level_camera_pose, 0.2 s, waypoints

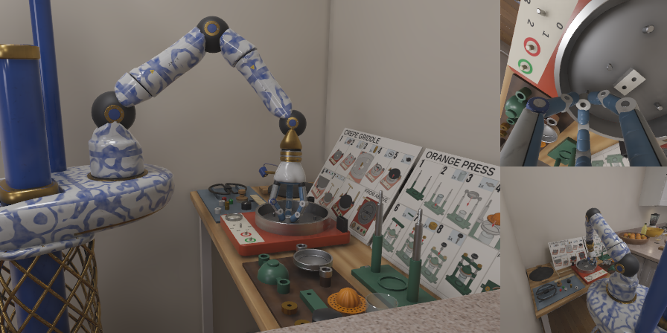R 103 384 1094, -5 98 -18, 92 11 37, 16, tips 0 -16 146, 14 8 146, -15 8 146. Base. Camera 462, 0 22 98, 100 0 0
R526596523495598482592511537016t500500500i500500500m500500500 B500500500

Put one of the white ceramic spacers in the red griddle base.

R526598523496598481593511534001t500507497i490496495m510495495
